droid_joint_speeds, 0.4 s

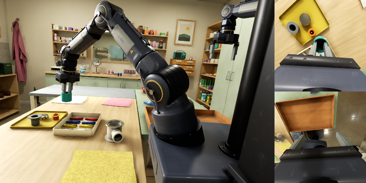R joints -13 11 10 83 -20 94 24, 410 -174 1232, 0 0 -100, 0 -100 0, 110. L joints 38 35 -20 67 -1 52 3, 409 670 978, 12 17 -98, 82 -57 0, 23. Torso joints 564. Base. Camera -385 312 1184, 98 -4 -21, -3 -100 7

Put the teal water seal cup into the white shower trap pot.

[0.00, 0.00, 0.00, 0.00, 0.00, 0.00, 0.00, 0.00, -0.36, -0.54, -0.16, 1.05, -0.26, -0.47, 0.27, 0.77, 0.000, 0.000, 0.000, 0.000]
